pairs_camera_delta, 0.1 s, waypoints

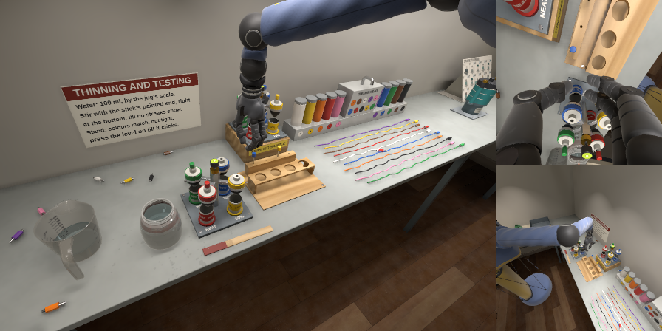R -3 -85 885, -7 77 63, 68 50 -54, 22, tips 0 -23 176, 15 22 178, -15 21 178. Base. Camera 695, 7 -77 -63

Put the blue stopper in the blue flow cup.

position x=+14 y=-6 z=+31 rotation rx=-3.7 ry=+0.9 rz=-1.3 grip=-1 thumb thumb_x=+0 thumb_y=+0 thumb_z=+0 index index_x=+0 index_y=+0 index_z=+0 middle middle_x=+0 middle_y=-1 middle_z=+0 | base forward=+0 left=+0 turn_left=+0.0
